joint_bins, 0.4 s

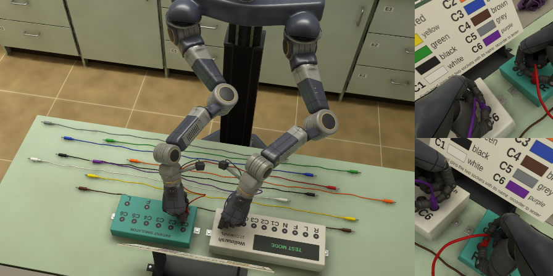R joints -36 71 78 61 -40 -69 -29, 658 -89 50, -11 23 -97, 99 11 -9, 2, tips 18 34 106, 19 58 107, 7 45 63, -10 43 56, -22 42 51. L joints 19 68 -69 59 56 -55 29, 669 41 68, -4 -24 -97, -98 21 -1, 1, tips 18 -35 106, 19 -57 107, 7 -44 68, -10 -42 58, -22 -41 53. Torso joints 581. Base. Camera 1363 103 1427, -60 -10 -80, -18 98 1

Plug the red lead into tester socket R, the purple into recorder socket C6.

130 131 132 128 125 128 124 22 128 125 128 128 131 128 128 128 129 128 128 128 128 128 129 131 128 129 130 129 127 126 29 128 131 129 127 124 129 128 128 130 128 129 130 128 128 131 129 128 128 128
